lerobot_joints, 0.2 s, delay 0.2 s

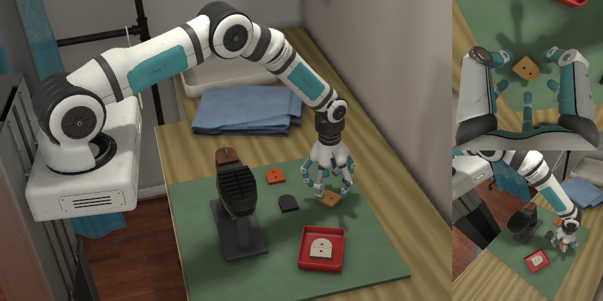R joints -26 75 68 0 38 -98, 626 273 886, -1 -1 -100, -56 83 0, 83, tips 0 -52 147, 46 -15 147, 29 39 147, -28 39 147, -46 -15 147. Torso joints 913. Base. Camera 346 -1036 1988, 1 81 -59, 99 -8 -9
{"j1.pos": -25.7, "j2.pos": 74.7, "j3.pos": 67.7, "j4.pos": -0.1, "j5.pos": 37.9, "j6.pos": -98.3, "grip.pos": 53, "thumb_x.pos": 0.0, "thumb_y.pos": -51.7, "thumb_z.pos": 146.5, "index_x.pos": 45.7, "index_y.pos": -14.9, "index_z.pos": 146.9, "middle_x.pos": 28.7, "middle_y.pos": 39.0, "middle_z.pos": 146.8, "ring_x.pos": -28.2, "ring_y.pos": 39.3, "ring_z.pos": 146.7, "little_x.pos": -45.6, "little_y.pos": -15.0, "little_z.pos": 146.6, "t1.pos": 913.1, "forward.pos": 0.0, "left.pos": 0.0, "turn_left.pos": 0.0}

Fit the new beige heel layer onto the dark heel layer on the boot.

{"j1.pos": -27.3, "j2.pos": 80.9, "j3.pos": 58.8, "j4.pos": 0.3, "j5.pos": 40.4, "j6.pos": -104.1, "grip.pos": 50, "thumb_x.pos": 0.0, "thumb_y.pos": -47.9, "thumb_z.pos": 146.4, "index_x.pos": 45.2, "index_y.pos": -14.8, "index_z.pos": 146.2, "middle_x.pos": 28.0, "middle_y.pos": 38.6, "middle_z.pos": 146.2, "ring_x.pos": -28.0, "ring_y.pos": 37.9, "ring_z.pos": 146.7, "little_x.pos": -45.7, "little_y.pos": -14.9, "little_z.pos": 146.4, "t1.pos": 913.2, "forward.pos": -0.2, "left.pos": -0.1, "turn_left.pos": 0.0}
